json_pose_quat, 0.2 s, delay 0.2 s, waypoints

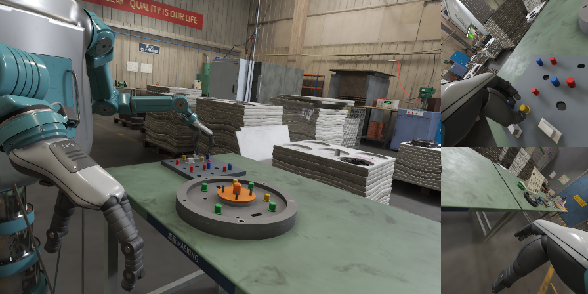R 473 -206 137, 0 0 -100, 100 0 0, 96, tips 15 -12 123, 21 106 124, 4 106 125. L 253 641 61, 0 0 -100, -78 -62 1, 25, tips 15 -27 125, 24 -67 126, 6 -67 125. Base. Camera 694 -434 342, -31 93 -21, 94 34 9
{"right": {"position": [0.473, -0.206, 0.137], "rotation": [0.000, -0.707, -0.707, 0.000], "gripper": 0.096, "thumb": [0.015, -0.012, 0.123], "index": [0.021, 0.106, 0.124], "middle": [0.004, 0.106, 0.125]}, "left": {"position": [0.253, 0.641, 0.061], "rotation": [0.003, 0.900, -0.436, -0.001], "gripper": 0.025, "thumb": [0.015, -0.027, 0.125], "index": [0.024, -0.067, 0.126], "middle": [0.006, -0.067, 0.125]}, "base": [0.000, 0.000, 0.000]}

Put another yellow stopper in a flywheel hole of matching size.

{"right": {"position": [0.474, -0.206, 0.137]}, "left": {"position": [0.253, 0.641, 0.057], "rotation": [0.001, 0.900, -0.435, -0.003], "gripper": 0.024, "thumb": [0.015, -0.028, 0.124], "middle": [0.006, -0.068, 0.125]}}
